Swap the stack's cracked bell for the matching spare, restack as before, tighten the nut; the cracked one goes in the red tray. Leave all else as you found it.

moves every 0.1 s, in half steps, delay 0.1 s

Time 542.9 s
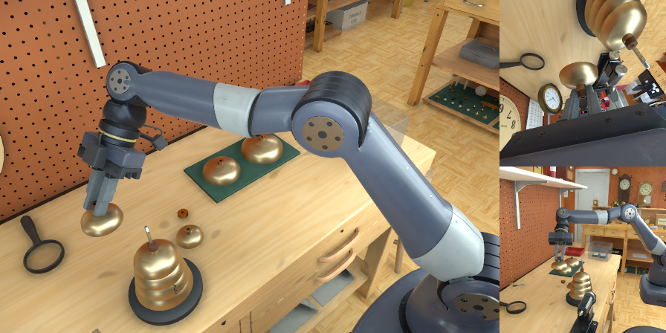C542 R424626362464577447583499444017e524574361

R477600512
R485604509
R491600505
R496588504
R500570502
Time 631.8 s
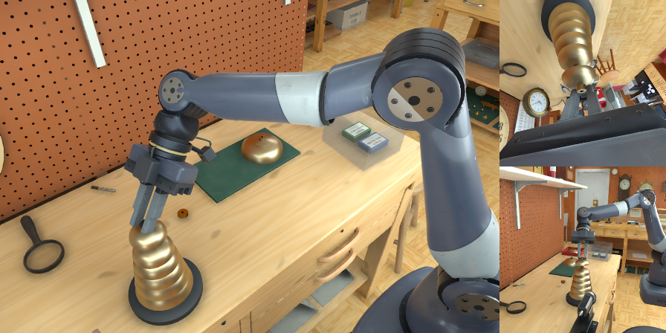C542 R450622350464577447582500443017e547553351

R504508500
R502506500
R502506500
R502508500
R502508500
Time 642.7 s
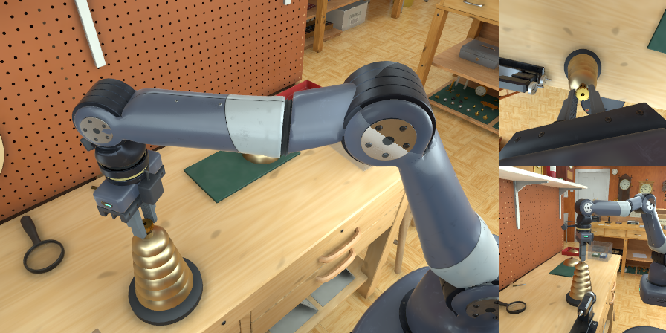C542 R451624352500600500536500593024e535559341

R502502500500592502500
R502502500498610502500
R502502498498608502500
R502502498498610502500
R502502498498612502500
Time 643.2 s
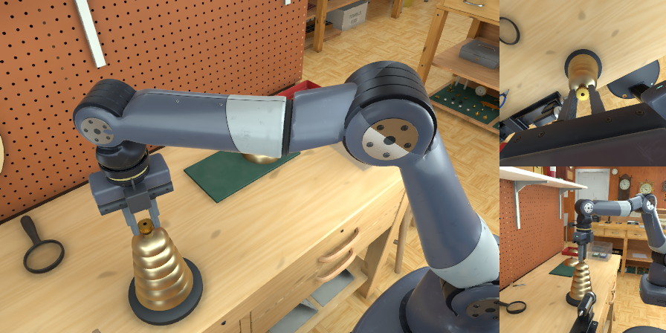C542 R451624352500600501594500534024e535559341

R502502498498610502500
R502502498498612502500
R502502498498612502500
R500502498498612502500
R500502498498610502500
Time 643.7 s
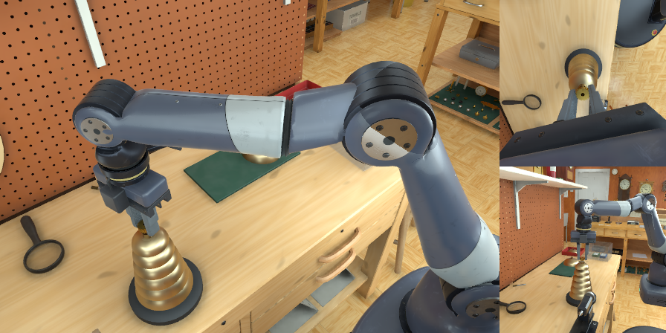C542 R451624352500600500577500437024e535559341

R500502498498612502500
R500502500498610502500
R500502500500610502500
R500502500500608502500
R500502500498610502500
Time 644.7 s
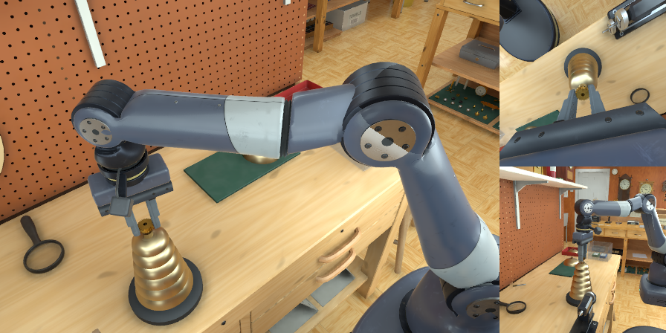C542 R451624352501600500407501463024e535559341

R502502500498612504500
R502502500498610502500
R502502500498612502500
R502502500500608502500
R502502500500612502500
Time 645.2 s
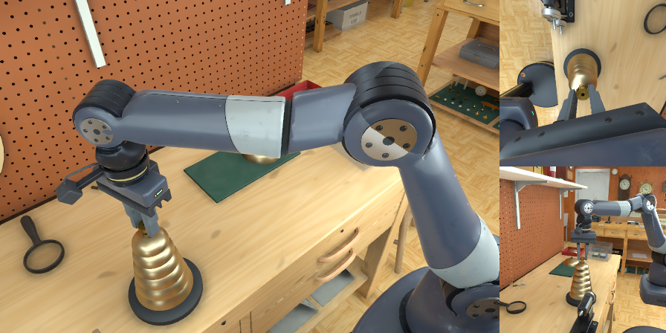C542 R451624352500600500422500562024e535559341

R502502500500610502500
R502502500500602502500
R502502500500564502500
hold
R502502500500504500500
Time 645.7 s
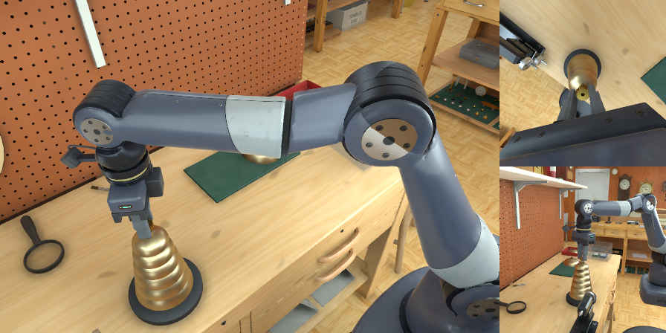C542 R451624352500600500490500600024e535559341

hold
hold
R502498500
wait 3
R502500500500454500510
R502502500500408500508
R502502500500394500500
R504498500502390500500
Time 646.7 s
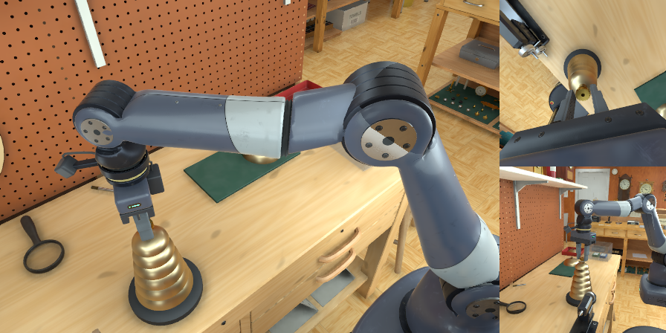C542 R451625352500600500458500591032e535559341

R504498500502392500500
R502498500500390498500
R502498500500390498500
R502498500500390500500
R502498500500392500500
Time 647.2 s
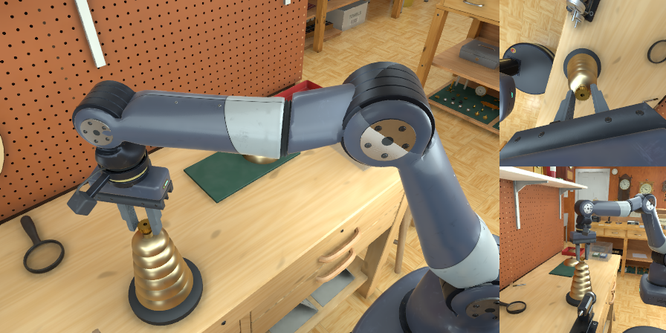C542 R451625352500600500400500509032e535559341

R502498500502390500500
R502498500502390500500
R502498500500392500500
R502498500500392498500
R502498500502390498500
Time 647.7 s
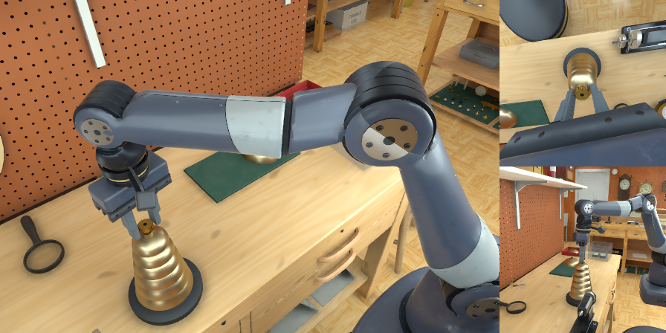C542 R451625352500600500441500419032e535559341

R502498500502392500500
R504498500500392500500
R504498500500390500500
R502498500502392500500
R502498500502392500500
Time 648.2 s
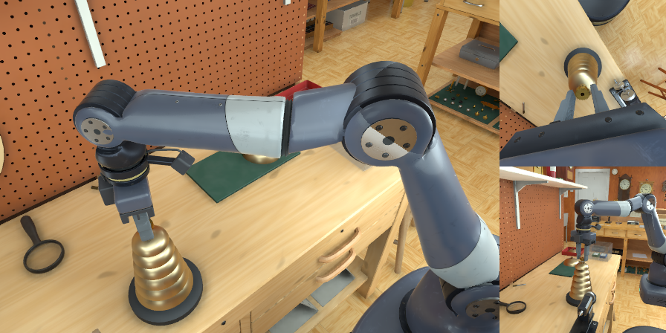C542 R451625352500600500541500409032e535559341

R502498500502392498500
R502498500500390498500
R502498500500392500500
R502498500502392500500
R502498500502390500500
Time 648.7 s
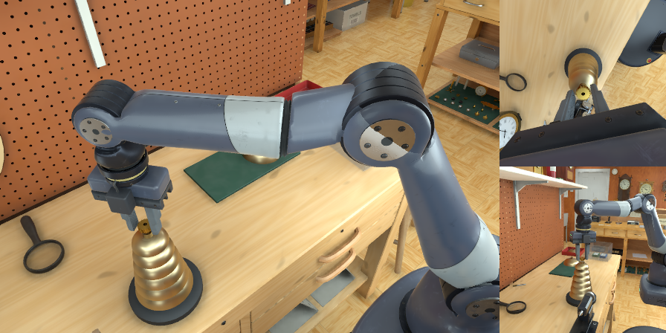C542 R451624352500600500600500500032e535559341

R502498500500392500500
R504498500500392500500
R502498500502392500500
R502498500502406500484
R502498500500482500500
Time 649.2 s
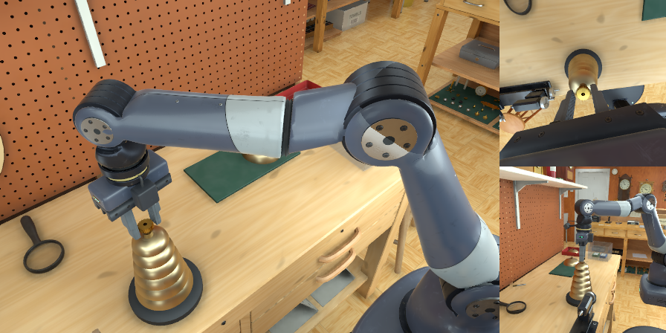C542 R451624352500600500560500580032e535559341

R502498500498566500500
R502498498498604502500
R502498498500612502500
R502498498498608502500
R502498498498612502500
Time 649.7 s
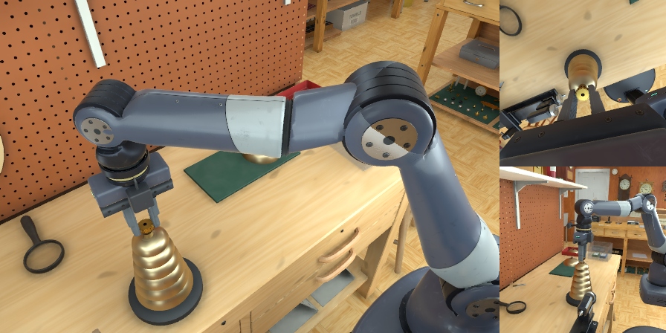C542 R451624352500600501589500545023e535559341

R500498498498612502500
R500498498498612502500
R500498498498610502500
R500498498498612502500
R500498498500610502500
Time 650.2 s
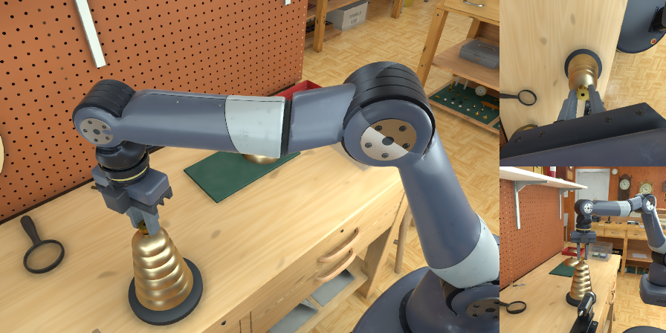C542 R451624352501600500583500445023e535559341

R498498498500612504500
R498498498500608504500
R498498498498610502500
R500498500498610502500
R500498500500610504500
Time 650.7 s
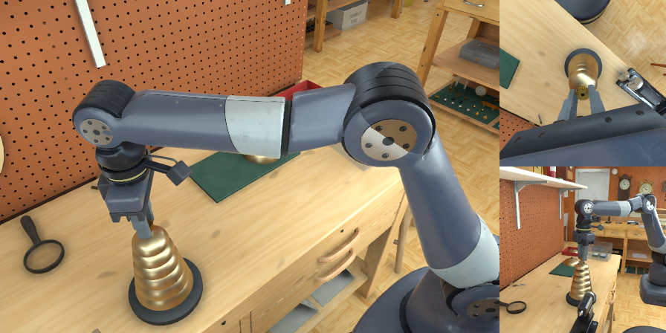C542 R451624352501600500494500400023e535559341

R500498500500608502500
R500498500498610502500
R500498500500612502500
R500498500500612502500
R500498500500610504500
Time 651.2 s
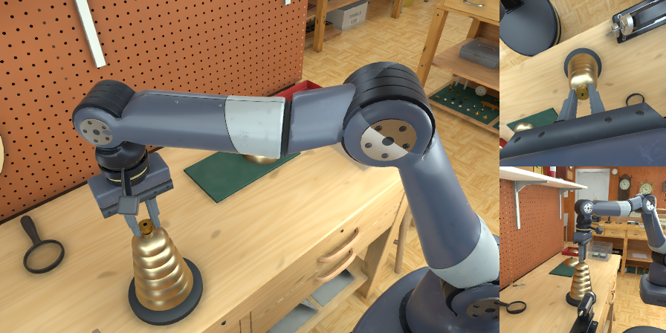C542 R451624352501600500411501455023e535559341

R500498500500610504500
R500498500498612502500
R500498500498610502500
R500498500500610504500
R500498500500610502500
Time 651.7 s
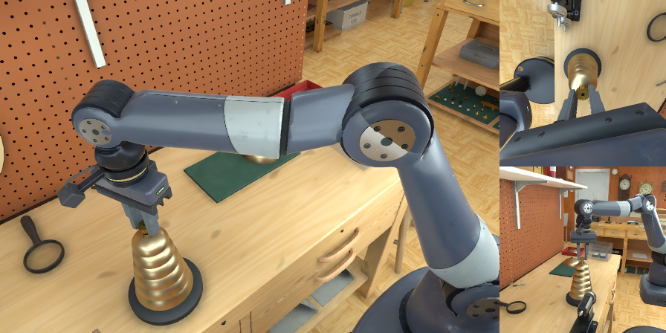C542 R451624352501600500416501554023e535559341

R500498500500608502500
R500498500500602502500
R502498500500564502500
R502498500500522502500
hold
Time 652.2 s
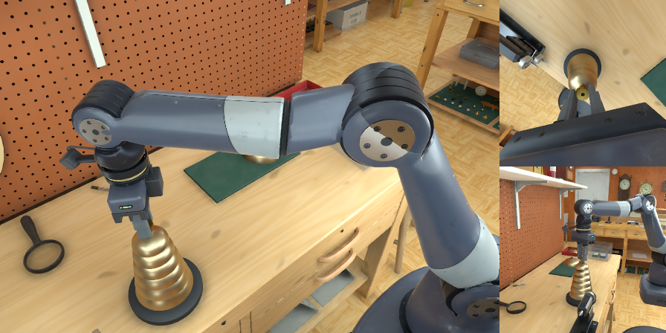C542 R451625352501600500489500599023e535559341

hold
R502498500500454502510
R502498500500406500509
R502498500502392500500
R502500500502390500500
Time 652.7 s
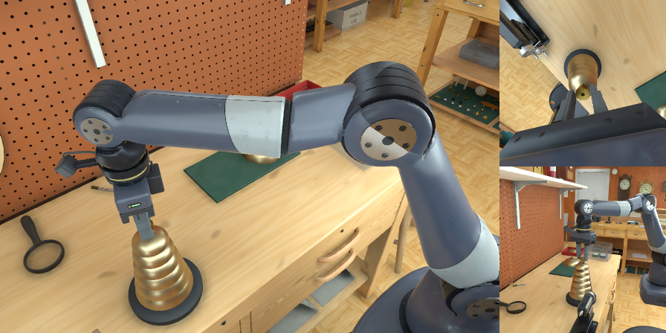C542 R451624352500600500458500591033e535559341

R502498500500394500500
R502498500500392500500
R502498500500392500500
R502498500502392500500
R502500500502390500500
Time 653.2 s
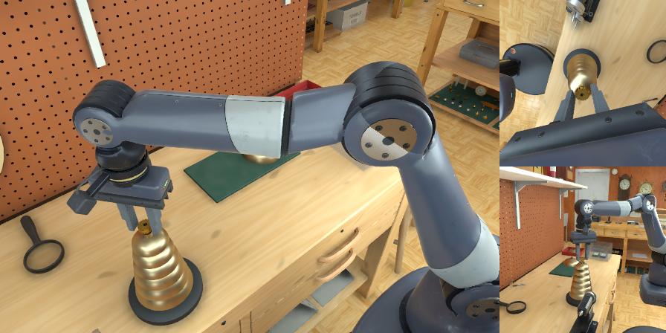C542 R451624352500600500400500509032e535559341

R504498500500390498500
R504498500500392498500
R502498500502390500500
R502498500502392500500
R502498500500392500500
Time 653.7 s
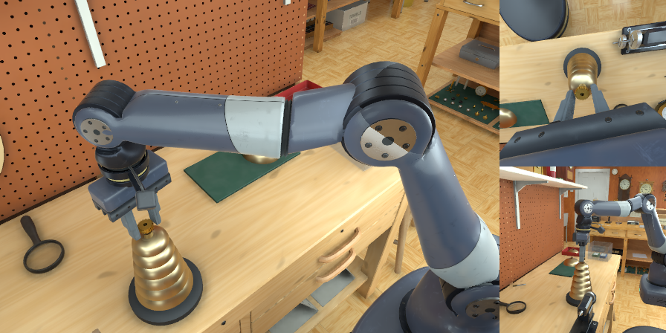C542 R451625352500600500442500418032e535559341

R502500500500390498500
R502500500502390500500
R502498500502392500500
R504496500502392500500
R502498500500392498500
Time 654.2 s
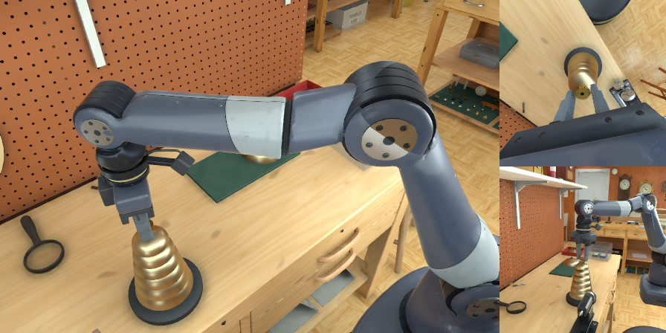C542 R451625352500600500542500409032e535559341

R502498500500390498500
R502500500502390500500
R504498500502390500500
R504498500500390500500
R502498500500390500500
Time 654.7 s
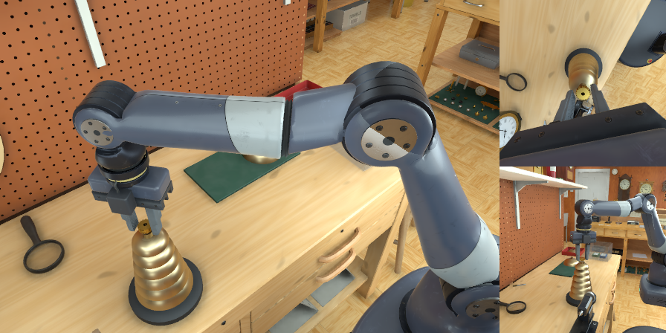C542 R451624352500600500599500490032e535559341

R502498500502392500500
R502498500502390500500
R502498500500392500500
R502498500500408500484
R502500500500482500500
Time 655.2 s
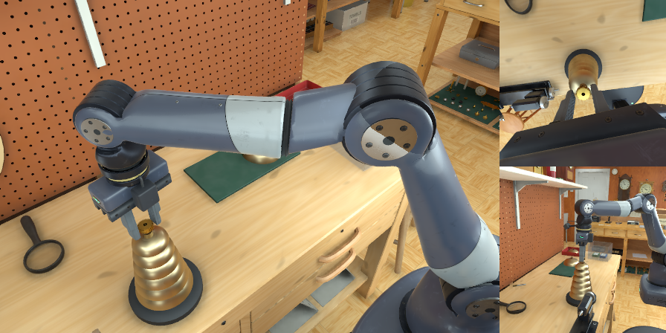C542 R451624352500600500559500581032e535559341

R502500500500564500500
R502500498500604500500
R502500498500612502500
R502500498498610502500
R502500498498608502500
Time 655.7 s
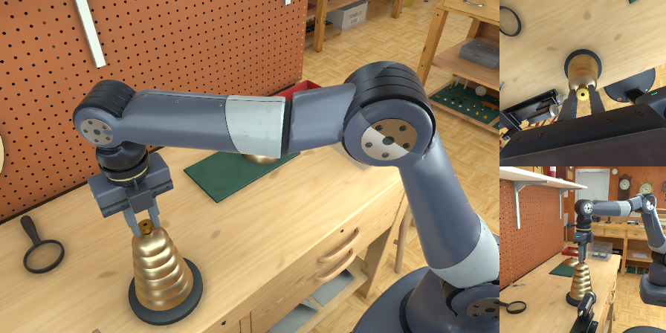C542 R451624352500600500590500544023e535559341

R500500498498612502500
R500500498498612502500
R500500498498612502500
R500500498498610502500
R500500498500612502500
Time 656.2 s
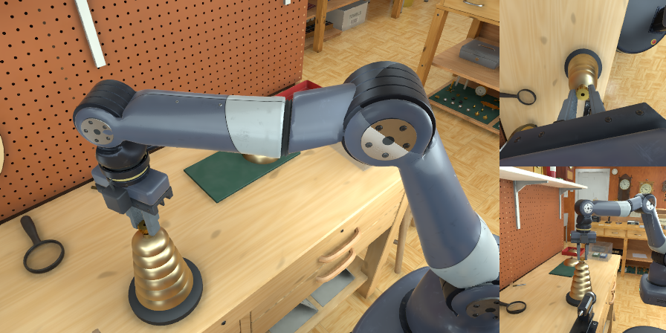C542 R451625352500600500584500446023e535559341

R500500498500610502500
R500500498498610502500
R500500498500608502500
R500500498500608502500
R500500498498610502500
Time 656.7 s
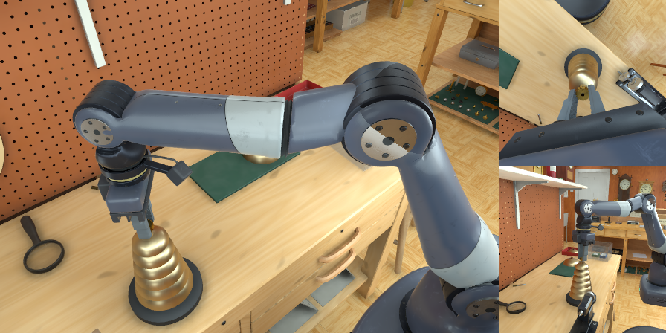C542 R451625352501600500495501400023e535559341

R500500500498610502500
R500500500500612502500
R500500500500612502500
R500500500500610504500
R500500500500612504500
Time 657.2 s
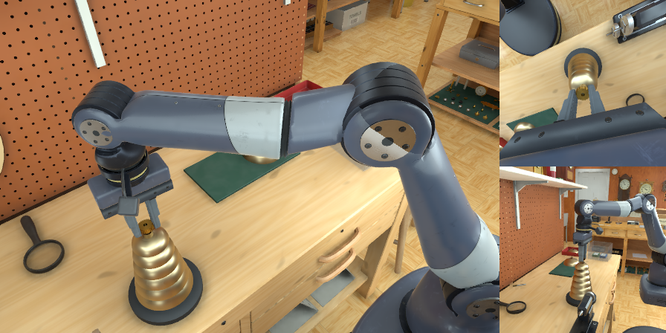C542 R451625352501600500411501454023e535559341

R500500500498612502500
R500500500498608502500
R500500500500610502500
R502500500500610502500
R502500500500608502500
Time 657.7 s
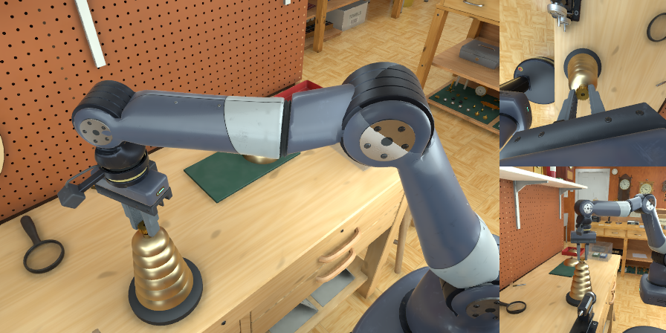C542 R451625352501600500416501554023e535559341

R502500500500612502500
R502500500500602502500
R502500500500562502500
R502498500500522502500
hold
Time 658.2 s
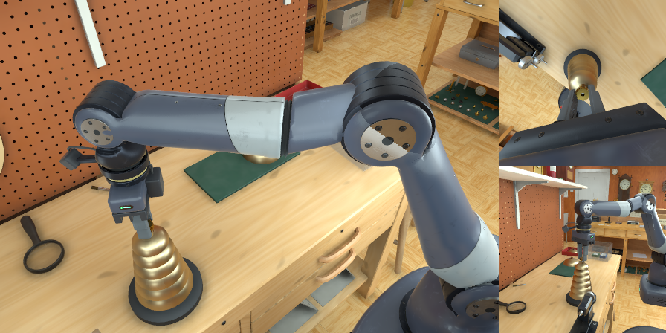C542 R451625352500600500489500599023e535559341

hold
R502498498500454500510
R502498498502408500509
R502500500502392500500
R502498502500392500500
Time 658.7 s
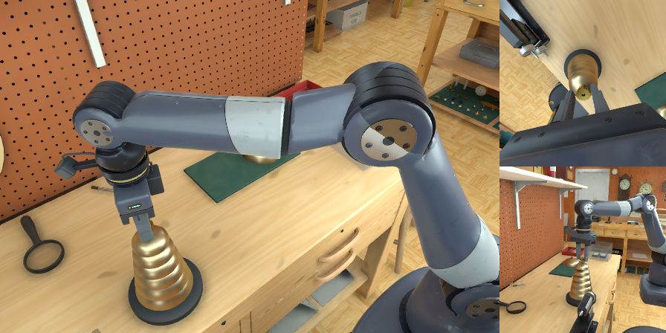C542 R451625352500600500457500590032e535559341

R502498502500392498500
R504498500502390498500
R502500500502392500500
R502498500500390500500
R502498500500390500500
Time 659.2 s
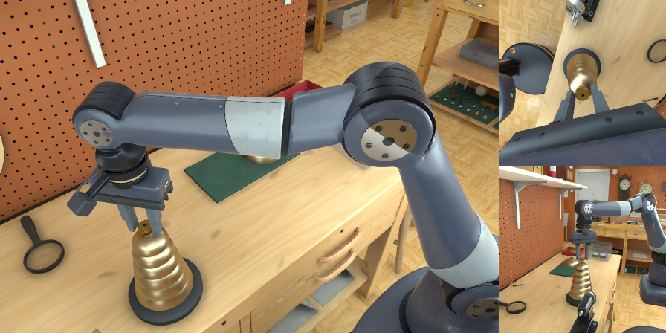C542 R451625352500600500400500510032e535559341

R502498500500390500500
R504498500502390498500
R504498500502392498500
R502498500500392500500
R502498500500390500500
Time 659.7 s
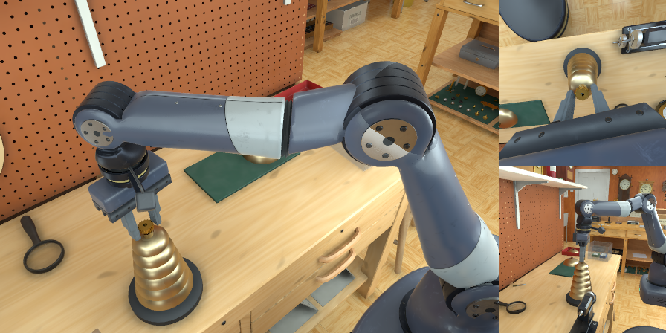C542 R451625352500600500442500419032e535559341

R502498500502390500500
R502500500502390500500
R502500500500390498500
R502498500500392498500
R502498500502392500500
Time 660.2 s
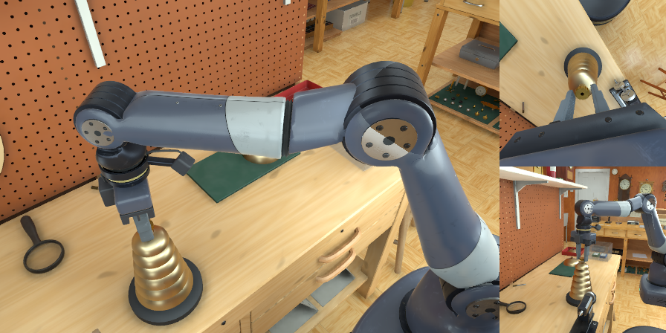C542 R451625352500600500542500409032e535559341

R504498500502392500500
R502498500502390500500
R502498500500390500500
R502498500500392500500
R502498500502392500500
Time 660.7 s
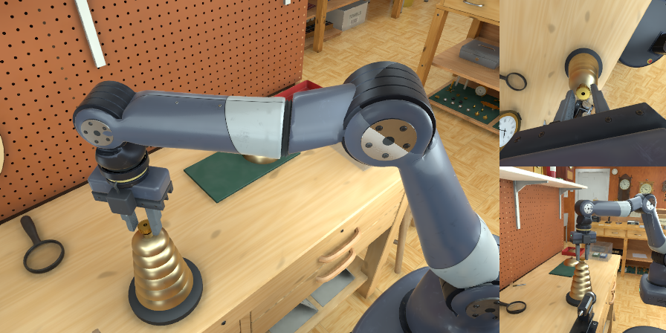C542 R451625352500600500600500490032e535559341

R502498500502390500500
R504498500502392498500
R504500500502392498500
R502500500500408500484
R502498500500482500500
